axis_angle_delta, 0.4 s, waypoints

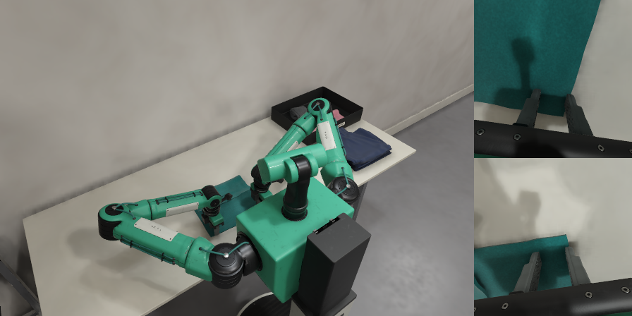R 378 -125 869, 0 1 -100, -100 6 0, 36. L 399 115 866, 1 0 -100, -100 6 -1, 36. Base. Camera -417 508 2039, 64 -41 -65, -56 -83 -3

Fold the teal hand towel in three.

right position: 0.0 0.1 -0.2
left position: -0.1 0.1 -0.2; rotation: 0.63 0.74 0.24 0.1; gripper: 3.7
